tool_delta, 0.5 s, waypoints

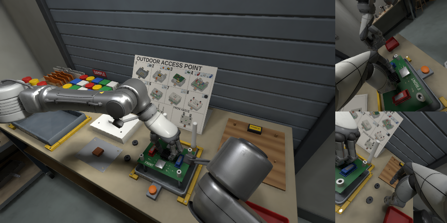R 137 450 252, 0 100 0, 45 0 89, 26, tips 14 22 134, 16 80 136, 7 47 80, -11 43 71. L -31 468 339, 0 100 0, -89 0 46, 25, tips 15 -30 134, 26 -71 135, 6 -71 135, -11 -45 62. Base. Camera 573, -4 64 77, 100 6 0

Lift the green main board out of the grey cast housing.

R500500500500500500499t499500500i500499500m500501500r500500499 L500533472500500500485t501479493i498510497m500510496r500498498 B500500500
